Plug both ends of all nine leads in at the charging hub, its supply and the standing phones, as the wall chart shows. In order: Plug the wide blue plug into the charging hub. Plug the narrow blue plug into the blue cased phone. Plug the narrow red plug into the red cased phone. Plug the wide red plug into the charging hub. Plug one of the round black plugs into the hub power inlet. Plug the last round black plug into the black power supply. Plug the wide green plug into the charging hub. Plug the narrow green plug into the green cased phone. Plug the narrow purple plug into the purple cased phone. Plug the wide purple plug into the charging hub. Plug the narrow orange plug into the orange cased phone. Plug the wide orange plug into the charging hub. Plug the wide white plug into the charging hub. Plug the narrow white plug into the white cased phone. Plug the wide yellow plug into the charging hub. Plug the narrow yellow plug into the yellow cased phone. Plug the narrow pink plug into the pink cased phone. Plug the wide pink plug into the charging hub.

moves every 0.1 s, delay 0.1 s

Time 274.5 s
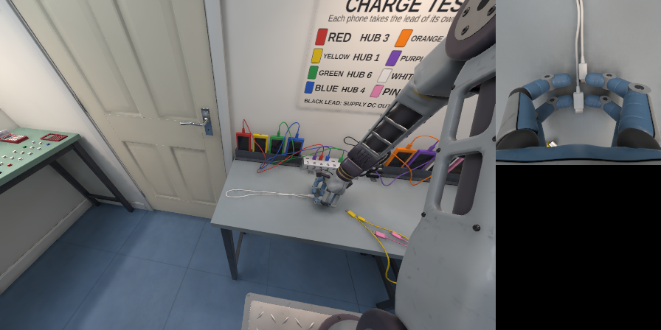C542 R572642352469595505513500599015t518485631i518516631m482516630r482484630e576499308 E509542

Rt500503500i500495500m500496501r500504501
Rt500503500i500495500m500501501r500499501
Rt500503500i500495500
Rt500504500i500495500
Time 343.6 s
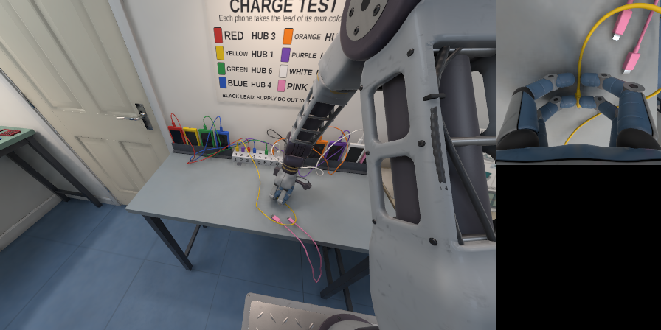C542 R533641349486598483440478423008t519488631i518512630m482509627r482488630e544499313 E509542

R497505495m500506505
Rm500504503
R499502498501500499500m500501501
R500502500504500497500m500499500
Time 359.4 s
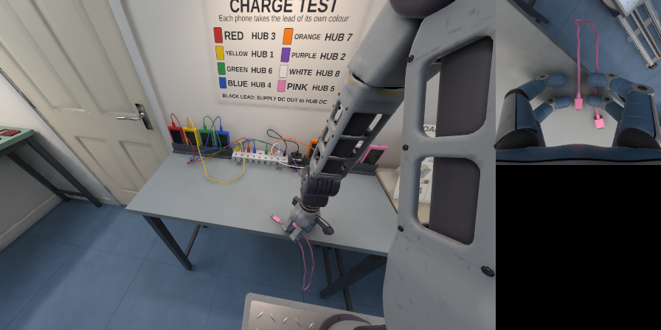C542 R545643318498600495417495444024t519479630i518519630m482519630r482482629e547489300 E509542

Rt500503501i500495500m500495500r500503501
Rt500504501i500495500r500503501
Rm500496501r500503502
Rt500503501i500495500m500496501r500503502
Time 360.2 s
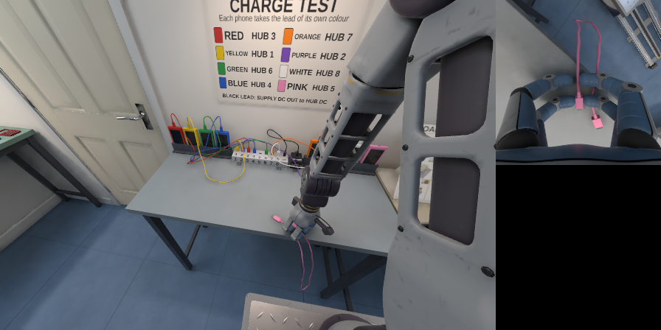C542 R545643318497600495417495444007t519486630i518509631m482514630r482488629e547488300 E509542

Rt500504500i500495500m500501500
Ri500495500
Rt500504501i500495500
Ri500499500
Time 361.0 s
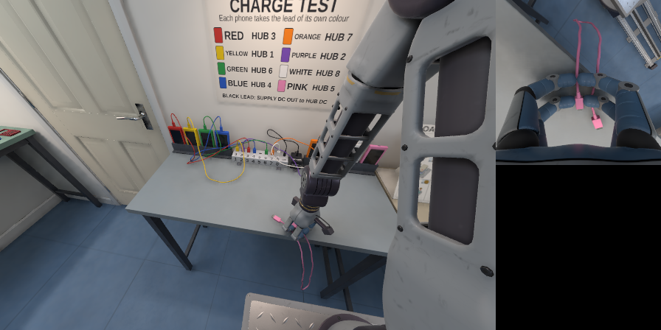C542 R545643318498600495417495444000t519490630i518506630m482514629r482488629e547489301 E509542

Rt500513492r500518489
Rm500481489r500518490
hold
hold
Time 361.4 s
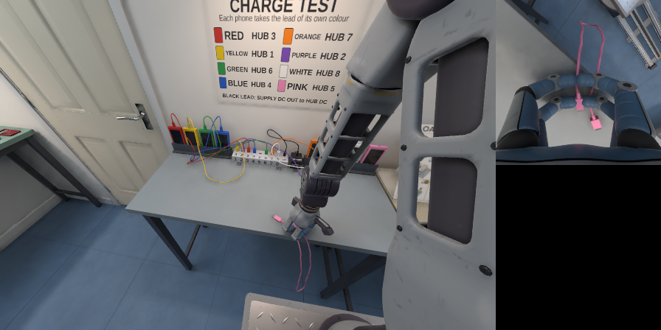C542 R545643317498600495417495444000t519492629i518505629m482512628r482490628e547489301 E509542

hold
hold
hold
hold
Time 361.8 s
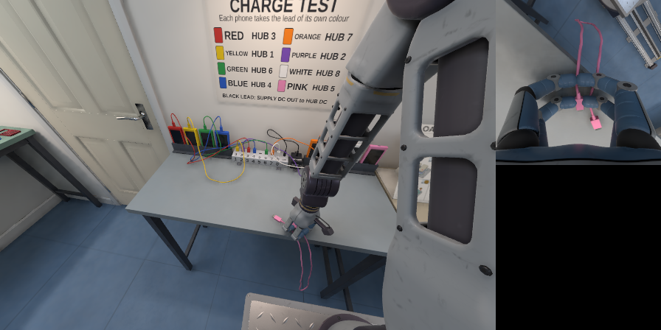C542 R545644317498600495417495444000t519492629i518504629m482512628r482490628e547489301 E509542

hold
hold
hold
hold
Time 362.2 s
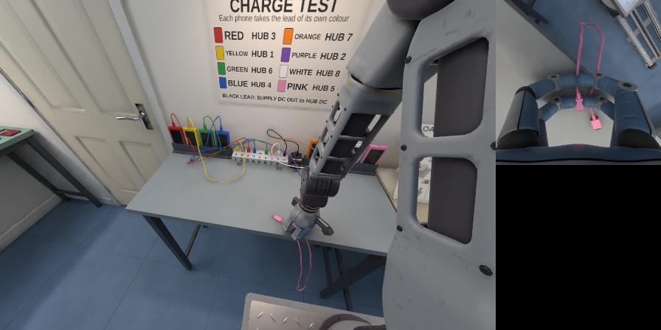C542 R545644317497600495417495444000t519492629i518504629m482512628r482490628e547489301 E509542

hold
hold
hold
Ri500479485
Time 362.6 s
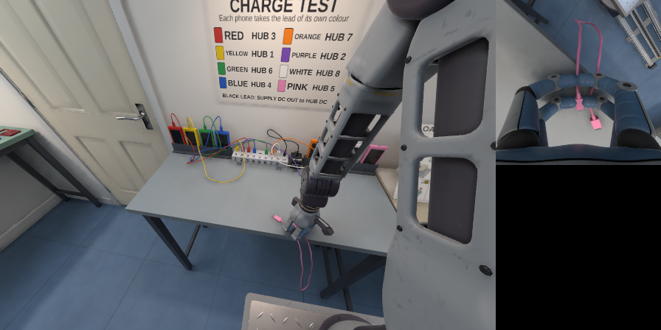C542 R545644317497600495417495444000t519492628i518504629m482512628r482490628e547489301 E509542

hold
R501501501m500480489
R503497505501501500500
R508489513504503500500
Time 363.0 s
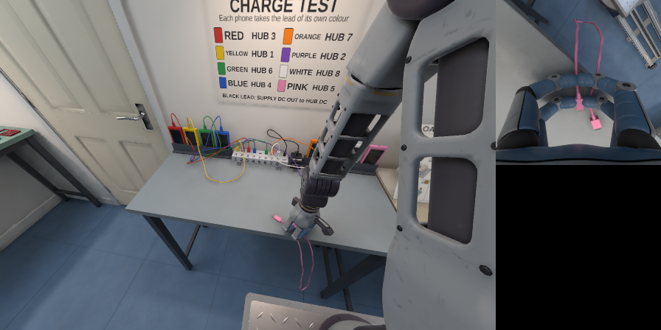C542 R545643317497600495417495444000t519493628i518503629m482512628r482490628e547489301 E509542

R515481523507505500500t500512493m500480488r500519489
R523473534511507500500i500479485
R531470542513509499500
R536469544514510499500i500479484
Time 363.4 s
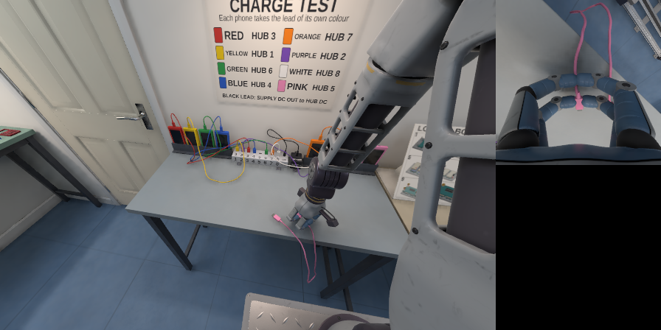C542 R550637326497600504414500449000t519493629i518504630m482512629r482489628e551485294 E509542

R537474540513513499500
R533479533513521500500t500513491
R527483528514528501500
R524484523515531503500
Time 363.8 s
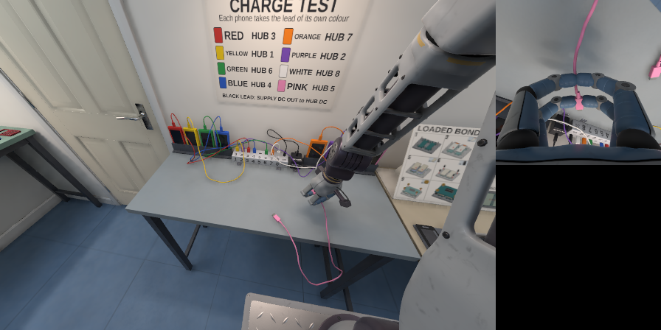C542 R564626343501597522405508469000t519493629i518503630m482512629r482489629e557481287 E509542

R522486520514530505500
R521488517512527506500
R519489516512524506500
R520488516513524507500
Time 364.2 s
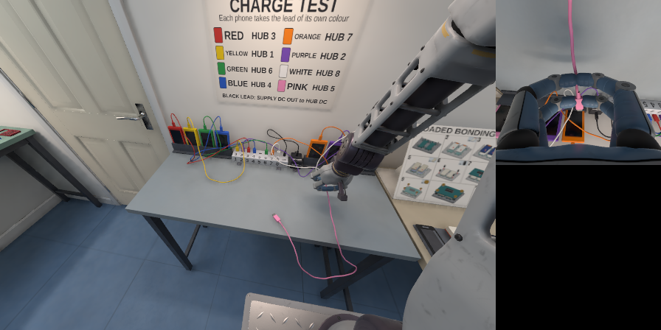C542 R573620352508592538401504511000t519493629i518503630m482512629r482489629e559479284 E509542

R522487517514525509500
R525486518515527511500
R526485518516528512500
R526485518517528513500i500479484
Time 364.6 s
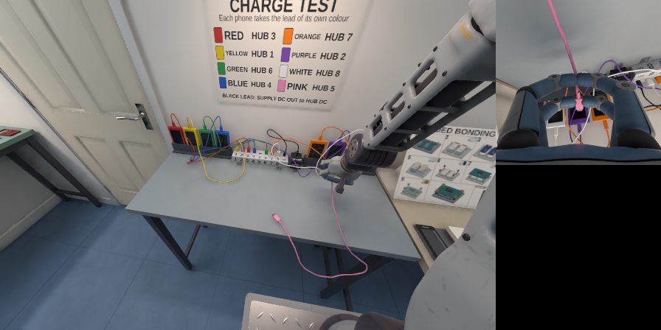C542 R582614359513585551411488544000t519493629i518503630m482511629r482489629e561479283 E509542

R526485517517527514500
R527486516517526515500
R527486515517525516500r500520488
R528486515518524517500
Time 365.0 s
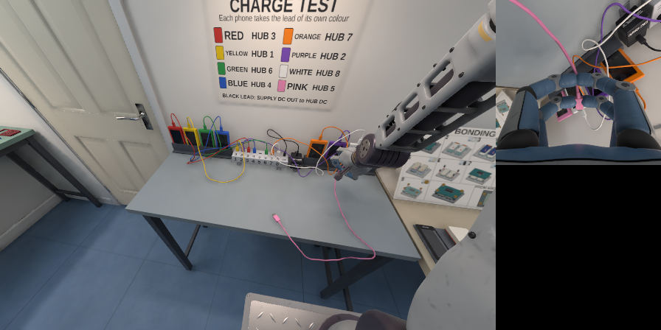C542 R593608367520575564438459567000t519493629i518503630m482511629r482489629e565480283 E509542

R527486514518523518500
R527487513518522519500
R527487511519521520500
R527488510519520521500
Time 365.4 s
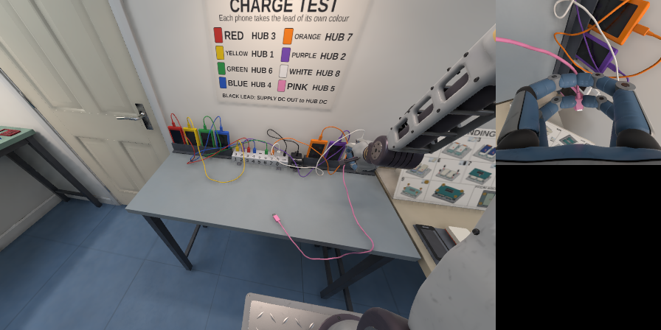C542 R604602373525563573475431568000t519493629i518503630m482512629r482489629e569481284 E509542

R526488509519519522500
R526489509519518522500
R526489508519517523500
R525490508519516524500
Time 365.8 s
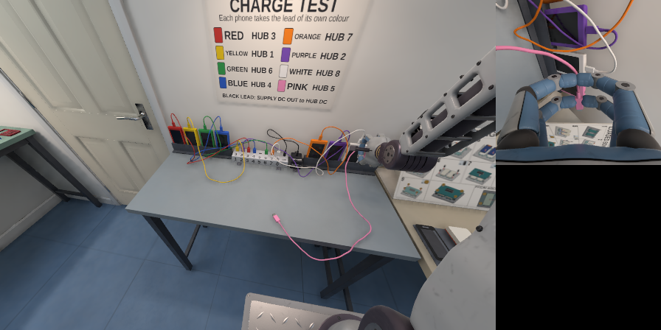C542 R615597377528551581515414549000t519493629i518503630m482512629r482489629e575483285 E509542

R524491507519515525500
R523492507520513525500
R522493507520511526500
R521494508520510526500
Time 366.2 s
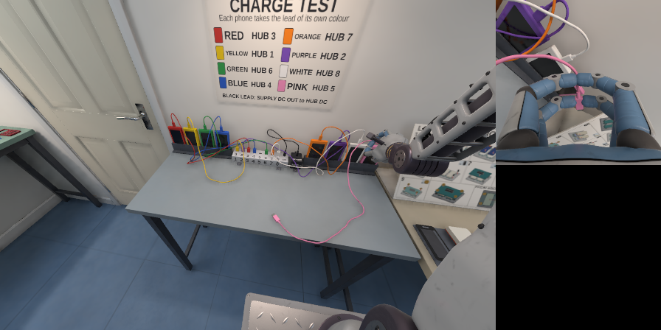C542 R625593380531539587552417519000t519493629i518503630m482512629r482489629e581486288 E509542

R520496509519509527500
R519498510519507527500
R517498512519505528500
R516500514519503528500
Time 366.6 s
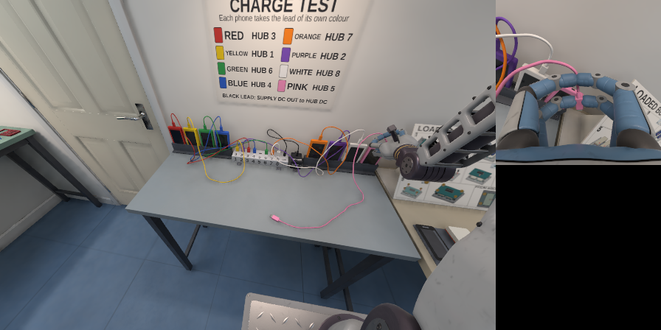C542 R633590384530526592580441491000t519493629i518503630m482512629r482489629e588491291 E509542

R515501517519502529500
R513502519518500527500
R510502519516499524500
R508502516513498519500
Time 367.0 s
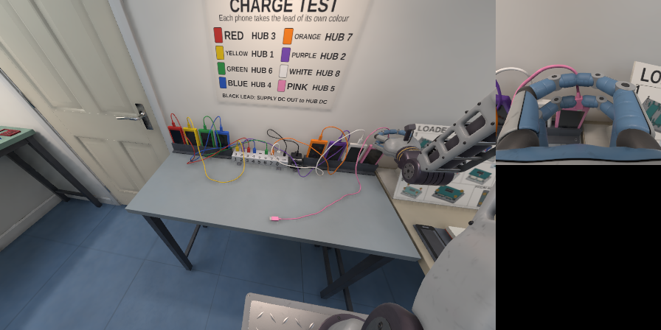C542 R639590391525512596596481478000t519493629i518503630m482512629r482489629e596499297 E509542

R505502513510498514500
R503503509506499509500
R501504504
R500503501
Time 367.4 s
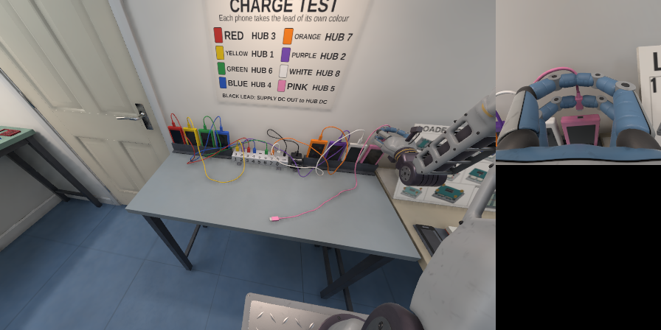C542 R641591397521503598598505479000t519493629i518503630m482512629r482489629e600505302 E509542

R500503500
R500503500
hold
hold
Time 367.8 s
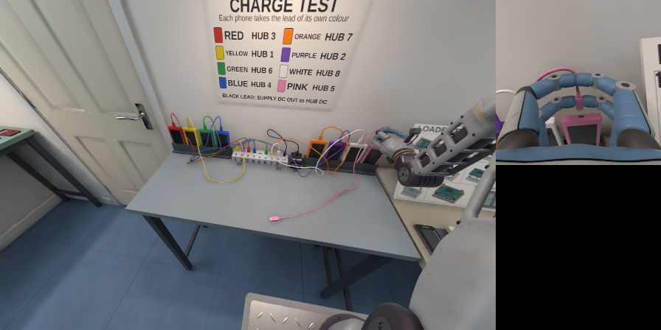C542 R641592397521503598598506479000t519493629i518503630m482512629r482489629e601507302 E509542

R500501500
hold
hold
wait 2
R500502499500499500500
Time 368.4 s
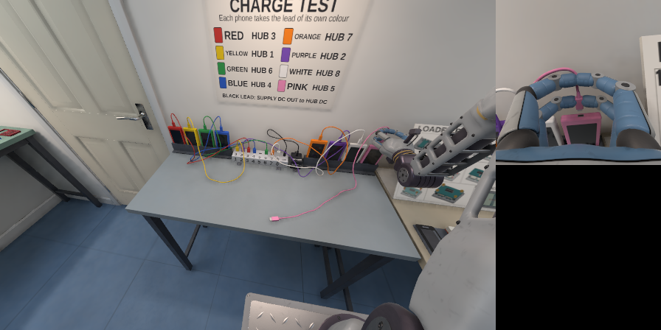C542 R641592397521503598598506479000t519493629i518503630m482512629r482489629e601507303 E509542

R501505498500498499500
R501506498
R500506500
R499506500
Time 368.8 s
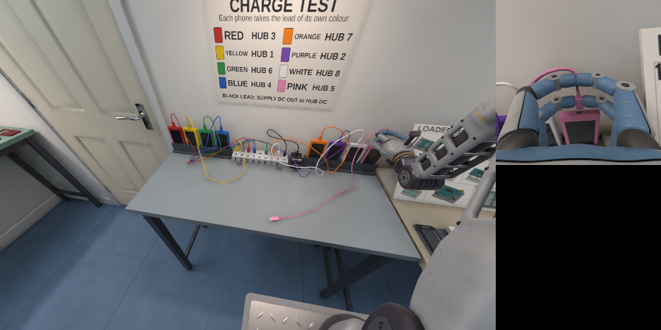C542 R641594396519503598598505480000t519493629i518503630m482512629r482489629e602508303 E509542

R500507500
R500507500
R500508500
R499509500
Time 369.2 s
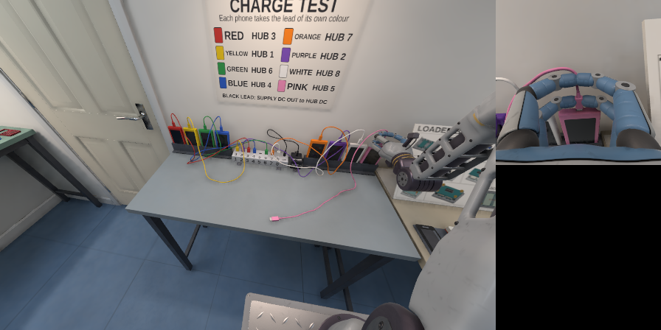C542 R641596397519502598598505480000t519493629i518503630m482511629r482489629e603510304 E509542

R499511500
R500512500
R500513500
R500513499m500480488
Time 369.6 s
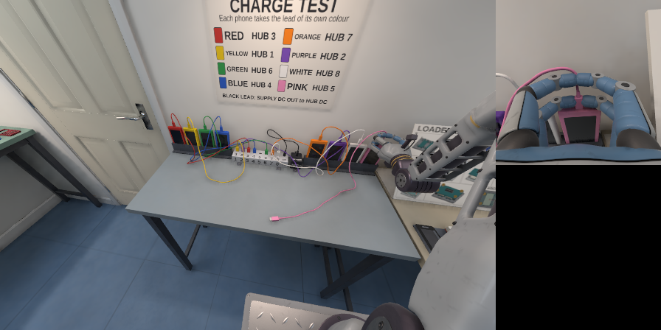C542 R641597397519502598598505480000t519493629i518503630m482511629r482489629e603511305 E509542

R499515499
R500500500
hold
Rm500480487
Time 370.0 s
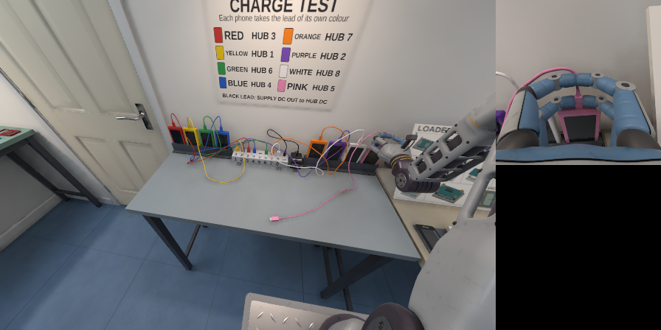C542 R641597397519503598598505480000t519493629i518503630m482511629r482489629e603510304 E509542

hold
hold
R500500500
R500500499t500511493i500482486m500482489r500518489
R500499499t500499498i500498495m500495496r500505496
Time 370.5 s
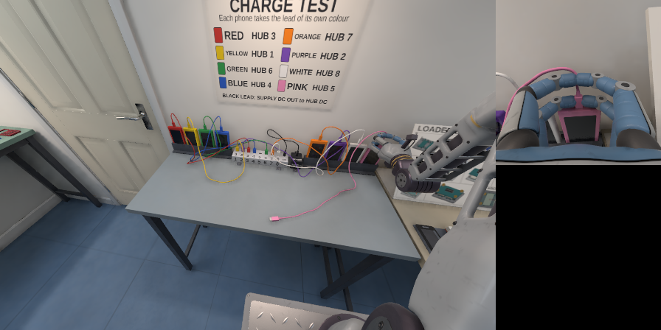C542 R641597396519503598598505480000t519493629i518503630m482511629r482489629e603510304 E509542

R500499498t500484502i500519500m500512501r500487501
R499498498t500477502i500528500m500519501r500480501
R499498495t500476504i500529501m500521502r500478502
R498499491t500487501i500518500m500513501r500487501
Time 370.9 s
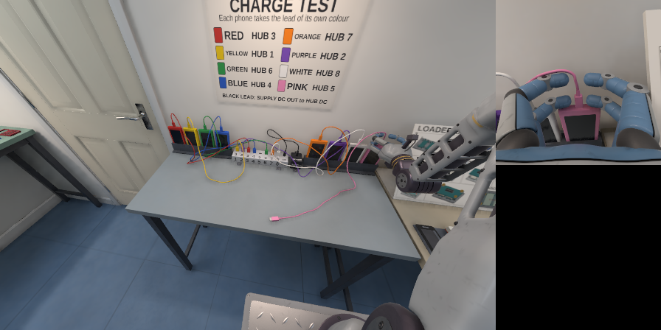C542 R641597396519503598598505480029t519476631i518521630m482523630r482477630e603510304 E509542

R497499484i500510500m500505500r500495500
R496499476i500505500
R495499468t500501500r500501500
R493499461t500502499i500501500
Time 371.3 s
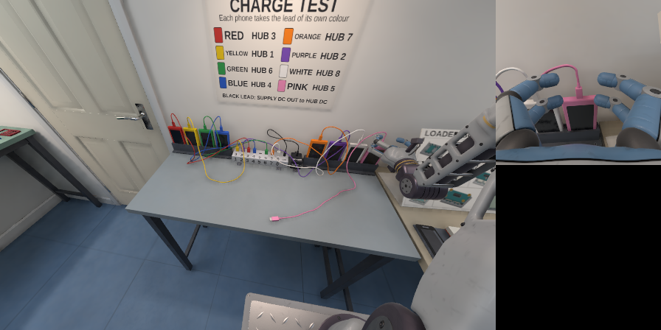C542 R640597388520503598598505480051t519467631i518534630m482531631r482468630e604508301 E509542

R492498462499501501500
R493497469495503504500i500499500
R491496479490505507500i500498500
R489496485485508512500
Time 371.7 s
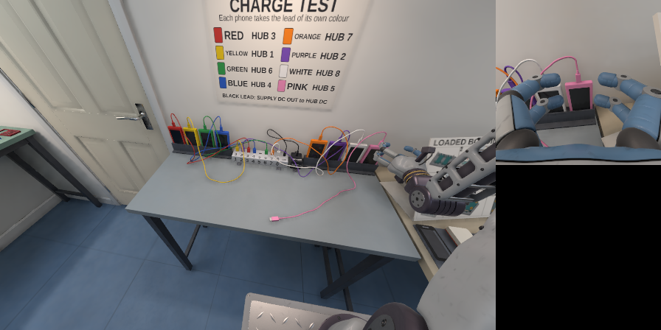C542 R637596374522508597597507477049t519469631i518534630m482531631r482469630e604502295 E509542

R485498489482510516500i500498500
R481501489480511518500i500498500
R476507485480512519500
R473512478480513520500
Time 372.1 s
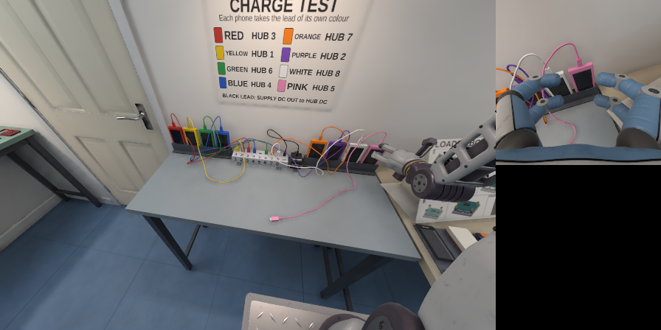C542 R630597369530537588590520461047t519469630i518532630m482531631r482469630e590489286 E509542

R470518470479514521500
R470523463478515521500
R470526458478516521500
R472528455479516520500
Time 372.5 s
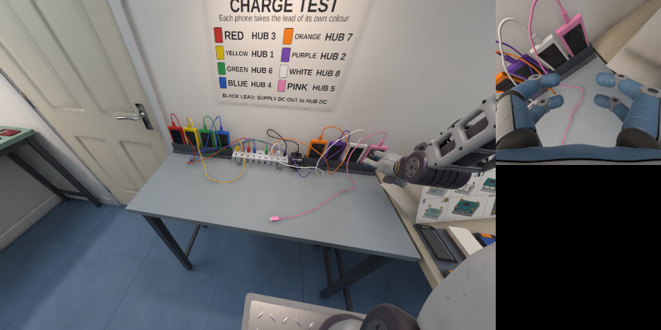C542 R617607353530571563569530434046t519469630i518531630m482531631r482469630e574479277 E509542

R475528453479517519500
R478529452479518519500
R480529454479518518500
R484529457479519518500
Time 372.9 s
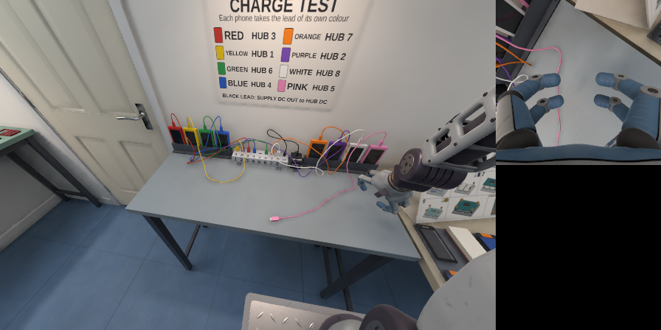C542 R608617335522590538546525415046t519469630i518531630m482531631r482469630e571478275 E509542

R488527464479519517500
R492522472482518515500
R496517481485515512500
R498512488489512509500
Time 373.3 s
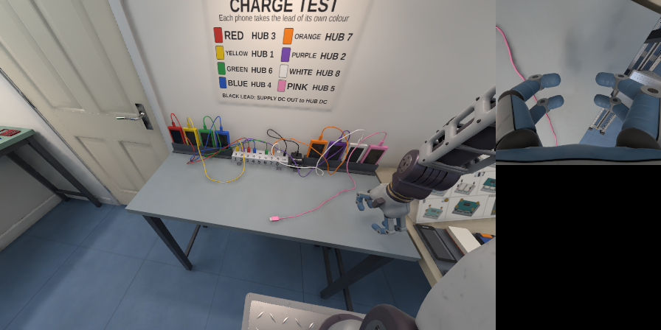C542 R603628321507599509519508402046t519469630i518531630m482531631r482469630e575480279 E509542

R500509495493508506500
R501507498
R500506500
hold
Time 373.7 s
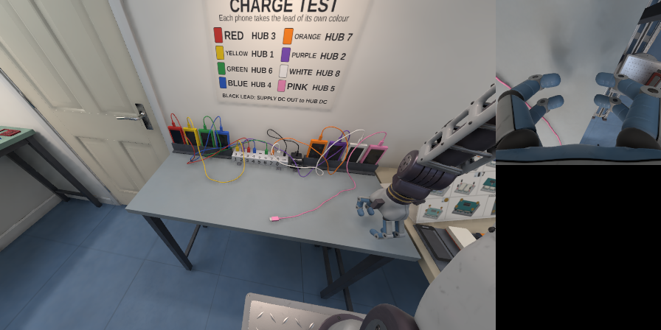C542 R603631318500600500509500400046t519469630i518531630m482531631r482469630e580484284 E509542

R500502500
hold
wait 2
B500502500
B500510500
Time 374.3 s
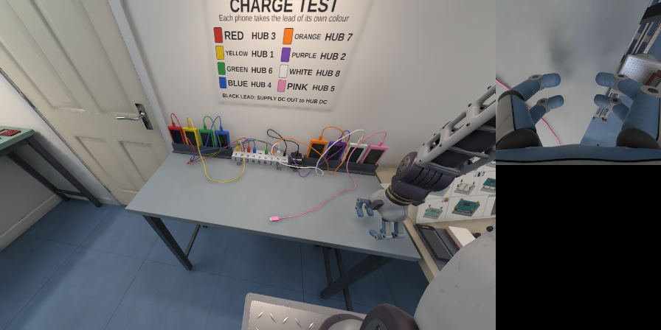C542 R603632318500600500509500400046t519469630i518531630m482531631r482469630e580484284 E509542

B501523500
B501537501
B501549501
B501558501
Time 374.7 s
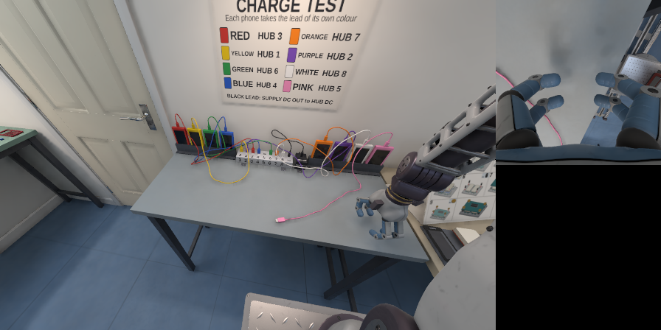C542 R603632318500600500509500400046t519469630i518531630m482531631r482469630e580484284 E509542

R500500501 B502564500
B502568500
B501568501
B501566501
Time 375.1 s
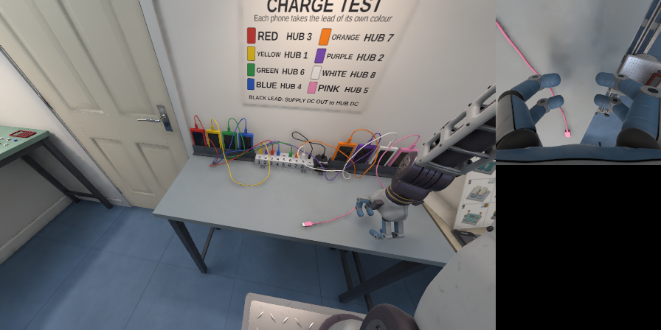C542 R603632318500600500509500400046t519469630i518531630m482531631r482469630e580484284 E509542

B502561501
B502554500
B501544500
B501532500
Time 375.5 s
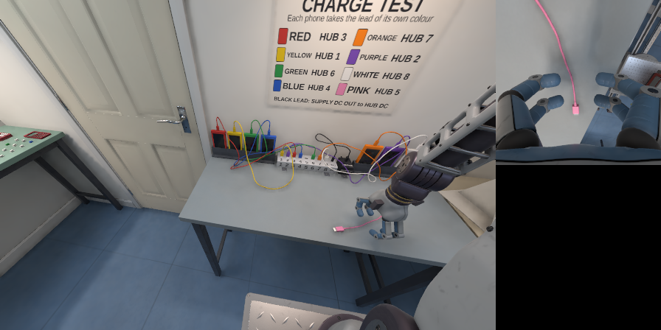C542 R603632318500600500509500400046t519469630i518531630m482531631r482469630e580484284 E509542

B500519501
hold
hold
hold
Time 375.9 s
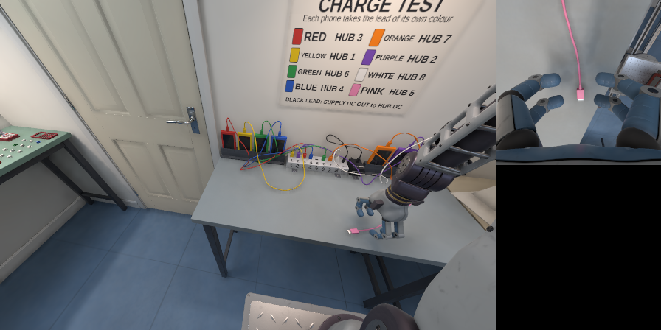C542 R603632318500600500509500400046t519469630i518531630m482531631r482469630e580484285 E509542

hold
hold
R499508499t500503500i500499500m500499500r500501500
R499515499t500506500i500496500m500496500r500504500
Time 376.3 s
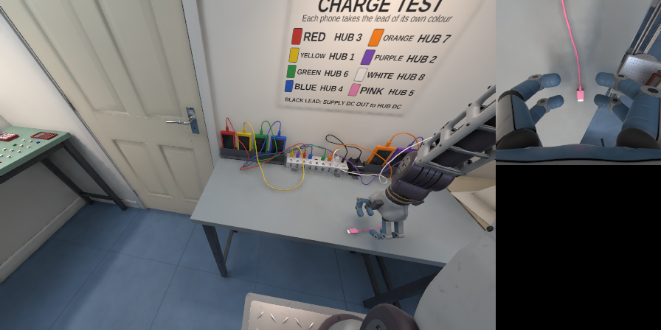C542 R603632318500600501509500400046t519469630i518531630m482531631r482469630e580484284 E509542

R498518498t500506500i500495500m500495500r500505500
R498514498t500505500i500495500m500495500r500505500
R498512498i500495500m500495500r500505500
R499511499i500495500m500495500r500505500
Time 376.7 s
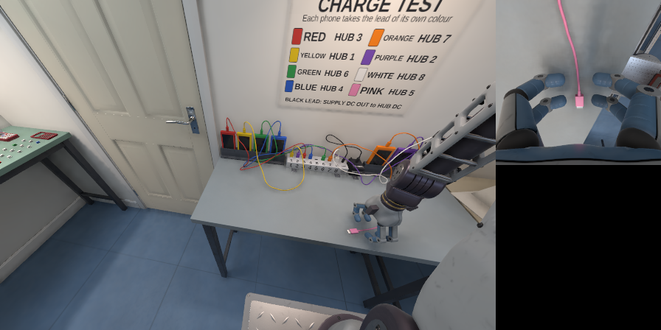C542 R602638318500600500509500400035t519476630i518526630m482527630r482474630e582487289 E509542

R500510499500499500500t500501500i500495500m500495500r500505500
R500510499t500502500i500495500m500495500r500505500
R500508500t500502500i500495500m500495500r500505500
R500507500t500503500i500495500m500495500r500505500
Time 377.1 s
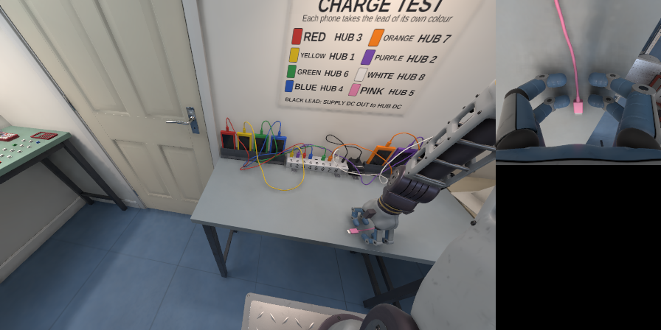C542 R602642317500600500510500401027t519477631i518521630m482521630r482480630e585490292 E509542

R500504500t500503500i500495500m500495500r500505500
R500503500t500504500i500495500m500495500r500505500
Rt500504500i500496500m500496500r500504500
Rt500504501i500496501m500496501r500504501
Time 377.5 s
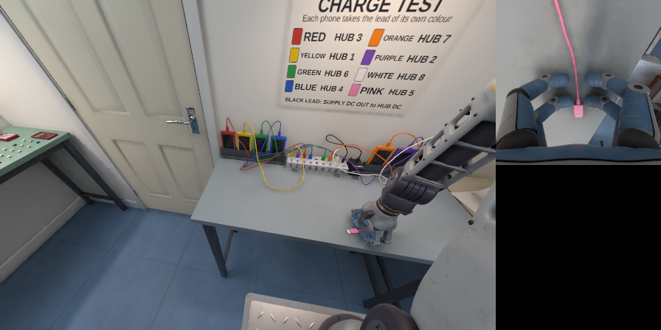C542 R602643318500600500510500401018t519481630i518515630m482515630r482485630e585491293 E509542

Rt500504501i500496501m500496501r500504501
Rt500504501i500496501m500496501r500504501
Rt500504500i500495500m500496500r500505500
Rt500504500i500495500m500496500r500505500
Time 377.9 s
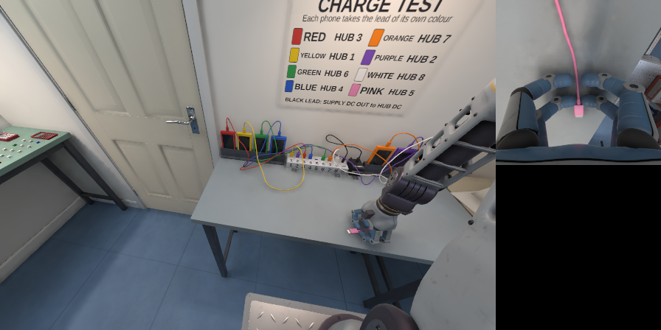C542 R602643318500600501510500401009t519486630i518511630m482511630r482490630e585491293 E509542

Rt500504500i500495500m500496500r500505500
Rt500504501i500496501m500501501r500499501
Rt500504501i500496501
Rt500504500i500495500
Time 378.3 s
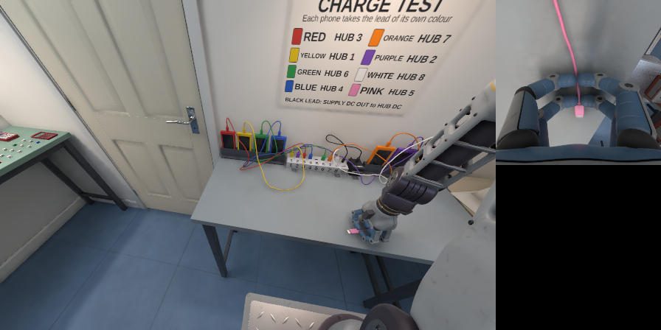C542 R602643318500600501510500401000t519491630i518506630m482510630r482492630e585491293 E509542

Rt500504500i500495500r500499500
Rt500500499i500499499m500499499r500501499
Rt500506496i500491494m500491495r500509495
Rt500511492i500483488m500483489r500517489
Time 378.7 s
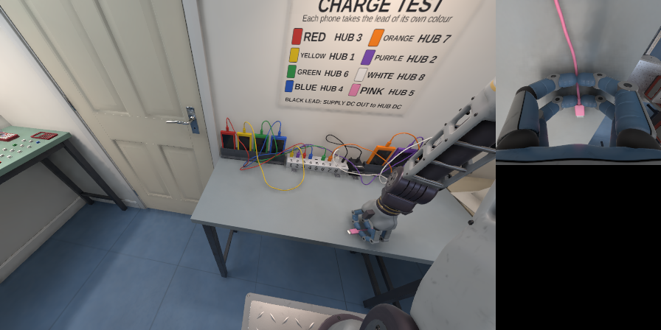C542 R602643318501600501510501401000t519491631i518506631m482510630r482491630e585491293 E509542

Rt500515490i500479484m500479486r500521485
Rt500512493i500482488m500483490r500517489
Rt500510494i500486491m500488493r500513492
Rt500507496i500489494m500491495r500509495
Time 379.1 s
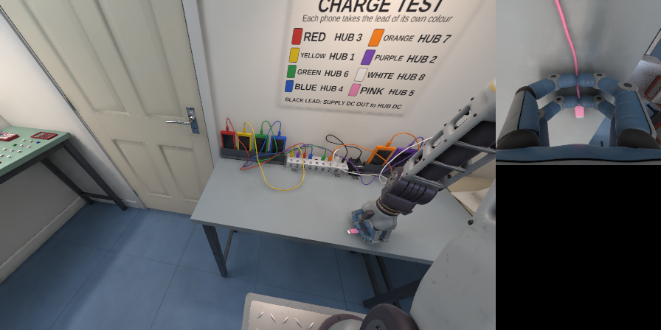C542 R602643318500600501510501401000t519491630i518505630m482508629r482493629e585491293 E509542

Rt500504498i500493497m500495498r500505498
Ri500495498m500497499r500504499
Rr500504498
hold
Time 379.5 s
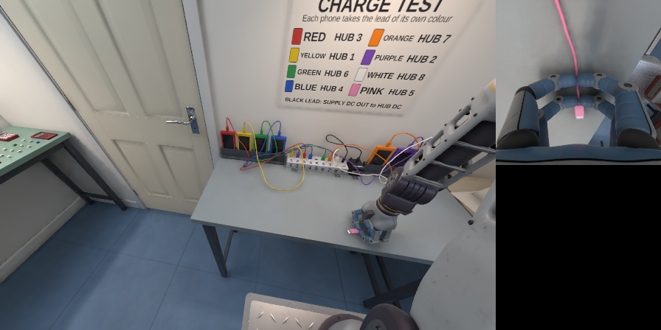C542 R602643318500600501510501401000t519491630i518505630m482508630r482492630e585491293 E509542

hold
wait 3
R499493505502499498500
R499482513506497496500
R498473526513490491500t500504498i500494497m500496498
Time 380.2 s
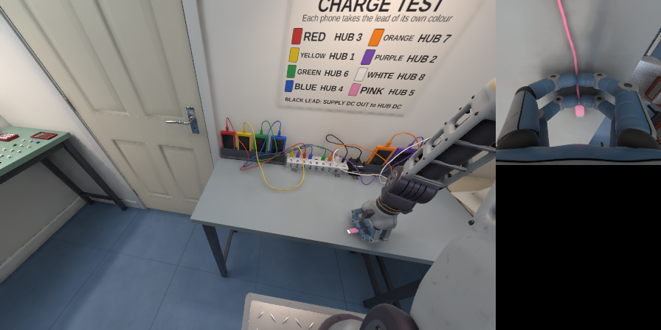C542 R602640320503600504512504401000t519491631i518506631m482509630r482492630e583489291 E509542

R498471537518485488500r500505498
R495471546521481485500
R496472552521481485500
R494474556521482484500
